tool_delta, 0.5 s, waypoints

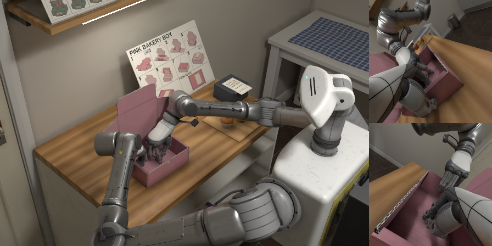R -59 1163 1238, -5 100 -5, -73 -7 -68, 0, tips 18 46 130, 27 55 136, 7 53 134, -11 44 66. L -145 1134 1154, -12 98 17, -71 3 -71, 13, tips 17 -38 132, 25 -69 134, 7 -67 134, -11 -45 64. Base. Camera 2040, 2 62 78, 100 -3 0

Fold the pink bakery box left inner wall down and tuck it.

R499497513502500500500t500501500i501505501m500500500r500500499 L499499499500500500504t499502501i501497501m500499501r500500501 B500500500
